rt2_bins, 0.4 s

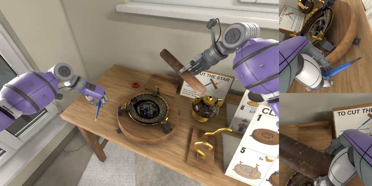R 604 -171 261, -3 74 -67, 69 -47 -55, 42, tips 16 16 125, 21 73 125, 4 74 125, -12 74 121. L 538 216 103, 16 4 -99, -6 100 3, 10, tips 14 -32 125, 24 -56 126, 6 -58 125, -10 -43 56. Base. Head 2 45. Camera 139 3 580, 71 3 -70, 4 -100 0

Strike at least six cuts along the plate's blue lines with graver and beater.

0 128 128 128 128 128 128 181 128 128 128 128 128 128 128 128 128 128 128 128 128 135 76 119 154 149 255 130 129 127 128 128 128 128 128 128 128 128 128 128 128 128 128 128
